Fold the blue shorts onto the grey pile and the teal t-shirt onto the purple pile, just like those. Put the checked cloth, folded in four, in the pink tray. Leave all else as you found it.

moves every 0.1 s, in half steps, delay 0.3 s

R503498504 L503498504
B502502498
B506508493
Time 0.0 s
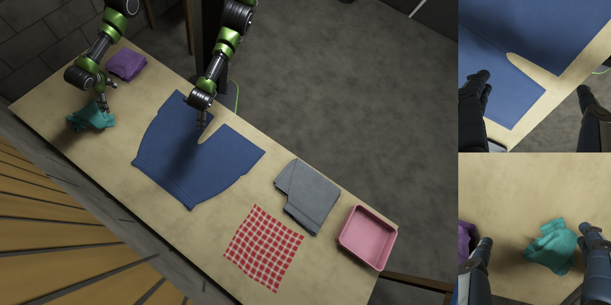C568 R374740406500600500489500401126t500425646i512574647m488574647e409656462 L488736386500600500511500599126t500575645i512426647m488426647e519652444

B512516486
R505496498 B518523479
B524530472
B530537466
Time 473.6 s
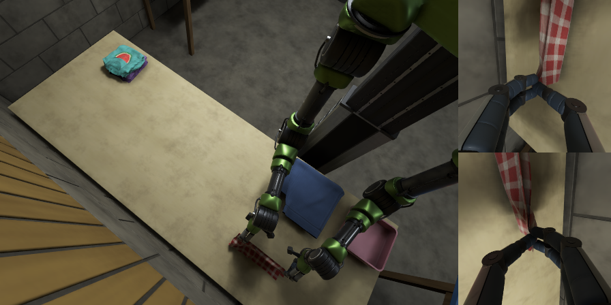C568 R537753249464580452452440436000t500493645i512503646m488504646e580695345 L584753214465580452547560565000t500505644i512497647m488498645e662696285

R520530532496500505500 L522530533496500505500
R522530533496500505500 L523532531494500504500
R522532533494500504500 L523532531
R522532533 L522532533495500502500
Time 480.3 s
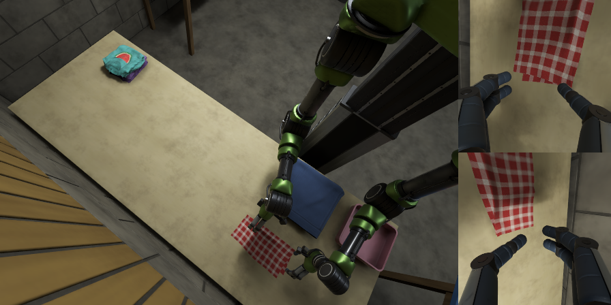C568 R547741261467583455451444433024t500479646i512520647m488520647e585697355 L590758222464593488552530580070t500544646i512457647m488457647e658694277

L497538496522500482500
L499532497518500484500
L499524497514500489500
L500512500
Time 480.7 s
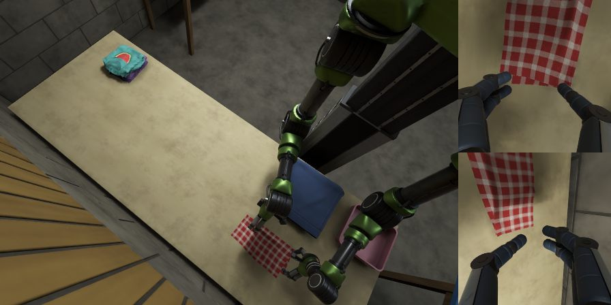C568 R547741261467583455451444433024t500479646i512520647m488520647e585697355 L590766221475597501554513583070t500544646i512457647m488457647e650690268

hold
hold
hold
hold
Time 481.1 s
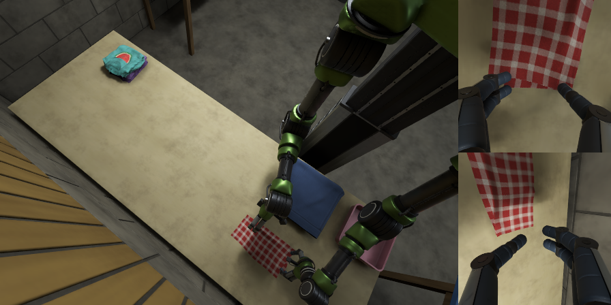C568 R547741261467583455451444433024t500479646i512520647m488520647e585697355 L589770221481598509555503584070t500544646i512457647m488457647e645687262

L499504502500502500500
L499508502
L499510502500504500500
L501510503
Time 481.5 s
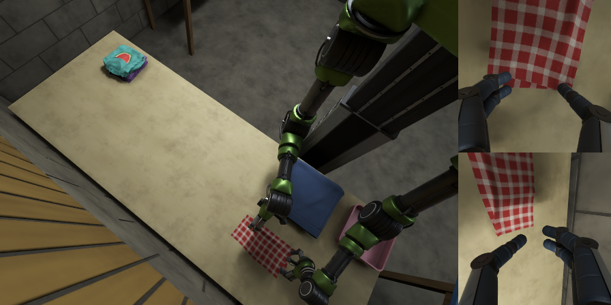C568 R547741261467583455451444433024t500479646i512520647m488520647e585697355 L590770221481598509555503584070t500544646i512457647m488457647e645687262

L501512503498504499500
L501512503
hold
hold
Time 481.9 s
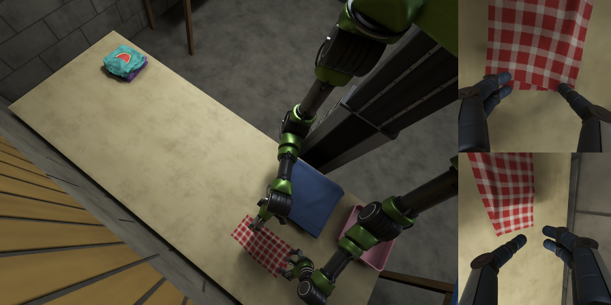C568 R547741261467583455451444433024t500479646i512520647m488520647e585697355 L589772221481598510556503583070t500544646i512457647m488457647e644686262

hold
Lt500501500i500499500m500498500
L503502504500502500500t500510500i500491500m500489500
L506502507t500518499i500485500m500481499
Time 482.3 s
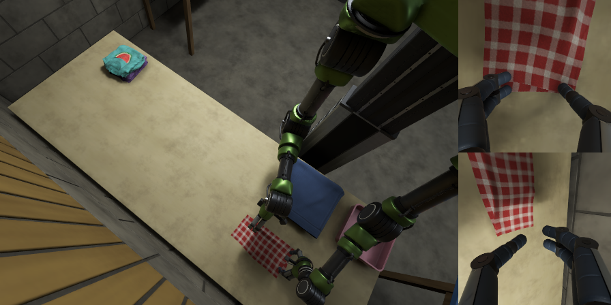C568 R547741261467583455451444433024t500479646i512520647m488520647e585697355 L589773221482598509557503582071t500545646i512457647m488457647e643685261

L506502510t500519499m500480498
L508502511500502500500t500515498m500488498
L509500509t500509499m500499500
L509500509500504500500m500504501
L507498508t500501500
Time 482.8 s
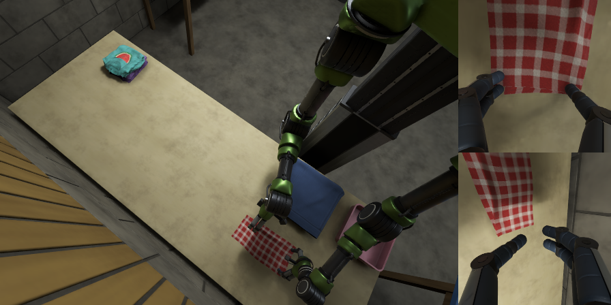C568 R547741261467583455451444433024t500479646i512520647m488520647e585697355 L590774222482598510558503582103t500561645i512444647m488439646e644686262

L507498508t500498501
L507500508500502500500t500496501
L507500508t500495501
L506500507500502500500t500494501m500501500
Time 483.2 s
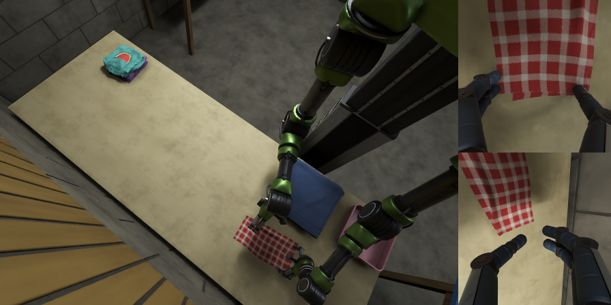C568 R547741261467583455451444433024t500479646i512520647m488520647e585697355 L591774223482598510559502580109t500567644i512442647m488441646e645687263

L503500504t500497501i500501500m500502500
Lt500491502i500507501m500508501
Lt500485502i500512501m500512501
Lm500512501
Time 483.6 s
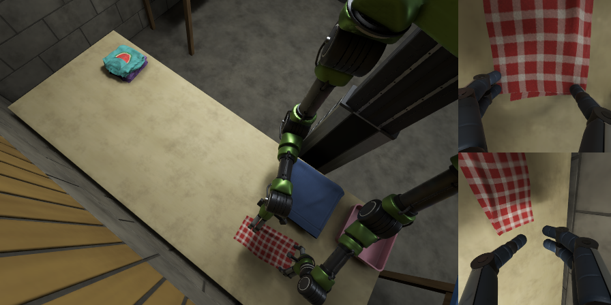C568 R547741261467583455451444433024t500479646i512520647m488520647e585697355 L592774224482598511560502580103t500562645i512442647m488441646e646688264

Lt500491500i500506500m500508500
Lt500495499i500503499m500506500
R498500499t500502500i500499500m500499500 L502500501499500502500t500489499i500508499m500510500
R495504496503500499500t500506498i500496499m500496499 L501496503498500504500t500479497i500516498m500519498
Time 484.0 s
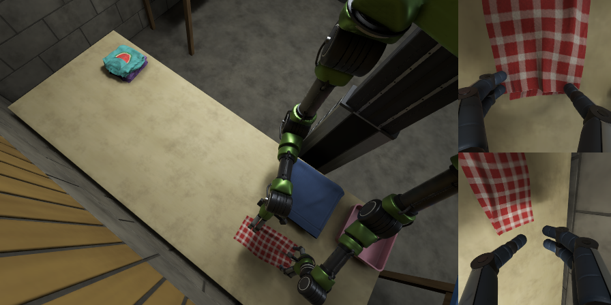C568 R547741261467583455451444433024t500479646i512520647m488520647e585697355 L592773224483598511560502580085t500553647i512452648m488449647e646687264

R491508491505502498500t500502500i500499500m500499500 L501488503496500505500t500474495i500521497m500524497
R484514486509502495500t500505498i500495499m500495499 L501480503493500506500t500475494i500522496m500524496
R482518483510504494500t500498501i500500501m500500501 L501476503493500506500t500478494i500521496m500522496
R478518481511504494500 L501474503492500507500t500484495i500518496m500518496
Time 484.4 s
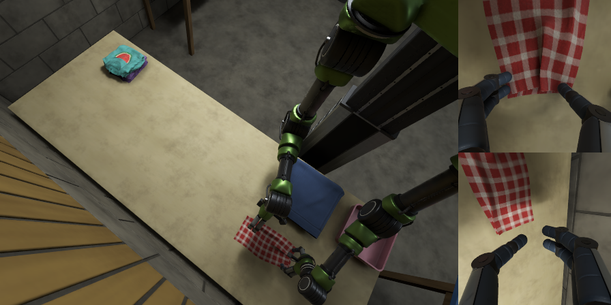C568 R546742260467583456451445433019t500482645i512518646m488518646e584697353 L592773224482598510560503580055t500536645i512464646m488463646e647688265

R480518482511502494500 L498474499490500506500t500490498i500513498m500512498
R482516483510502494500 L493474497489498506500t500492498i500510498m500510498
R484516486508502493500 L487472494488498503500t500512507i500492505m500492505
L487478494492498503500t500509506i500494504m500493504
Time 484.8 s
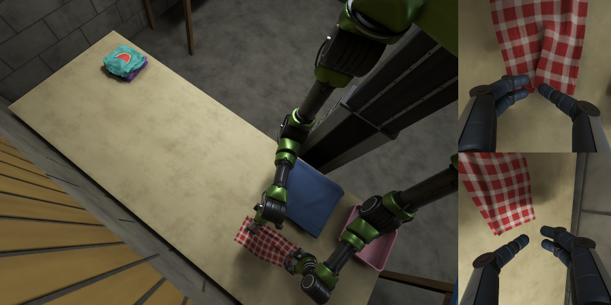C568 R543745257469587462448451430019t500482645i512518647m488518647e581696346 L592769224478597506560509579004t500510638i512488642m488489642e651691269

R495504497504500497500 Lt500511507i500490505m500490505
Lt500504503m500495502
Li500496501
hold
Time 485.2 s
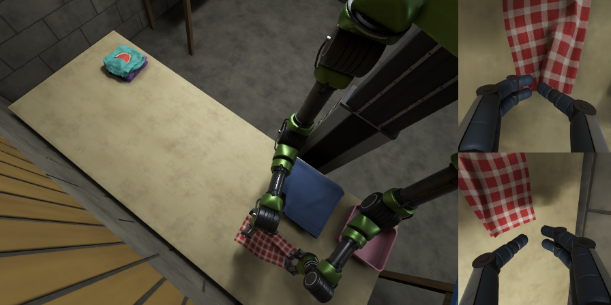C568 R540748255472590466445456429020t500481646i512518647m488518647e579694341 L590765223476597500559515579012t500516643i512487645m488486645e651691271

R502502501 L501502503
R502510501e499512497 L501510503e497510496
R501520503e499522497 L501520503e499520497
R501522503e499524497 L502522501e499524497
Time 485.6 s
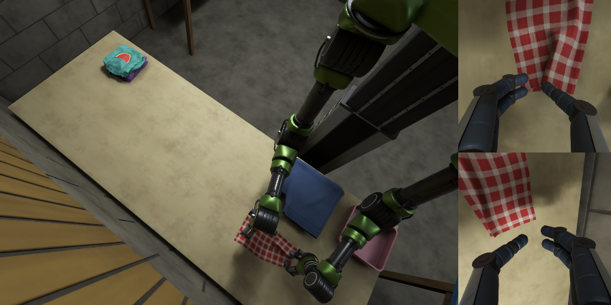C568 R540748255472590466445457428020t500481646i512518647m488518647e578694341 L590765223476597500559515579020t500519646i512482647m488482646e651691271

hold
hold
hold
R497504505 L501494503496494503500
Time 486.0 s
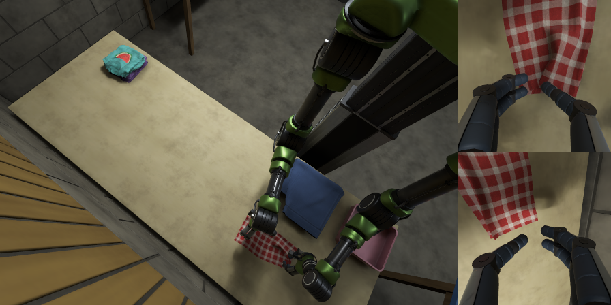C568 R540751255472590467445457428020t500481646i512518647m488518647e578698341 L590768223476597500559515579020t500519646i512482646m488482646e651695271

R493512510499502497500 L501490503493488506500
R488522516500504496500 L503482504488480512500
R486528520501504494500 L499478506485474513500
R483532523503504493500 L483480521488472503500
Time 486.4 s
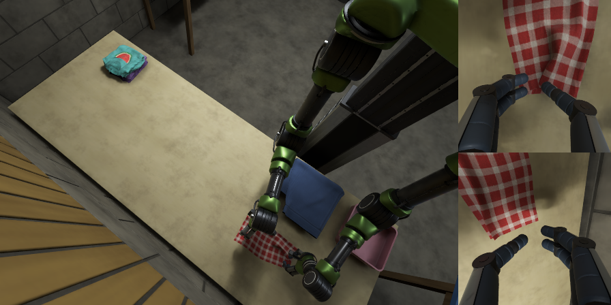C568 R540752255473590466445457429020t500481646i512518647m488518647e578698341 L590768223474597497556517581020t500519646i512482646m488482646e653696272

R483530523506504492500 L464484534491474491500
R481530522506504492500 L451488543493476481500
R482530520506504492500 L448492544493478477500
R485526517506504492500 L455494539494482480500
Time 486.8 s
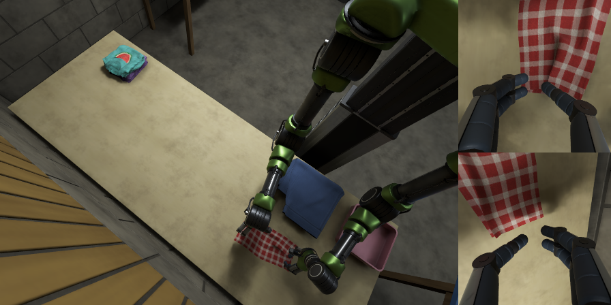C568 R537758259476592469441460429020t500481646i512518647m488518647e577698342 L587764225473595486542525587020t500519646i512482646m488482646e656698278

R491518514 L468494531496486485500
R496508509504502497500 L483494518
R500504504 L493496510
hold
